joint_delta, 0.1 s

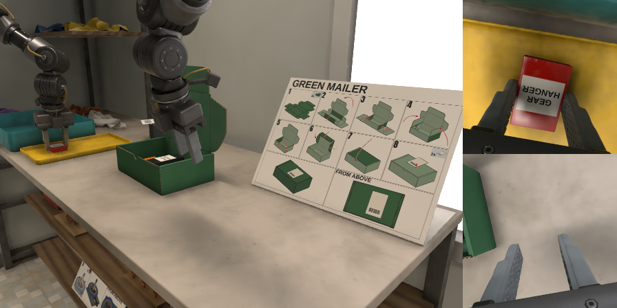R joints 96 43 -115 134 -64 -31 0, 447 -240 140, 35 12 -93, -5 -99 -14, 40. L joints 85 59 -121 108 -64 -20 44, 407 464 22, 1 18 -98, 100 -8 0, 47. Torso joints 802. Base. Camera 22 -817 354, 65 70 -29, 73 -69 0

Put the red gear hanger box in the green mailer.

R500501500501500500500500 L557510520558429524532495 B500500500
